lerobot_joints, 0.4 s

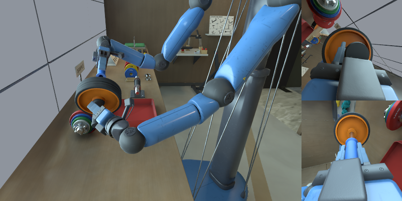R joints 17 25 90 69 -100 7, 607 -159 286, 26 88 -39, 16 -44 -88, 33. L joints 2 30 49 96 -75 26, 668 19 202, 31 -95 5, 58 23 78, 36. Torso joints 722. Base. Camera 727 637 524, -37 -82 -43, -91 40 2
{"right_j1.pos": 16.7, "right_j2.pos": 25.0, "right_j3.pos": 90.3, "right_j4.pos": 69.2, "right_j5.pos": -100.0, "right_j6.pos": 7.2, "right_grip.pos": 35, "left_j1.pos": 1.7, "left_j2.pos": 30.1, "left_j3.pos": 48.7, "left_j4.pos": 96.0, "left_j5.pos": -74.5, "left_j6.pos": 25.7, "left_grip.pos": 39, "t1.pos": 721.5, "forward.pos": 0.0, "left.pos": 0.0, "turn_left.pos": 0.0}

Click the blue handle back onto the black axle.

{"right_j1.pos": 13.8, "right_j2.pos": 24.6, "right_j3.pos": 88.6, "right_j4.pos": 68.0, "right_j5.pos": -97.2, "right_j6.pos": 6.2, "right_grip.pos": 0, "left_j1.pos": 1.7, "left_j2.pos": 29.9, "left_j3.pos": 48.9, "left_j4.pos": 96.4, "left_j5.pos": -74.6, "left_j6.pos": 25.9, "left_grip.pos": 0, "t1.pos": 721.7, "forward.pos": 0.1, "left.pos": 0.0, "turn_left.pos": 0.0}
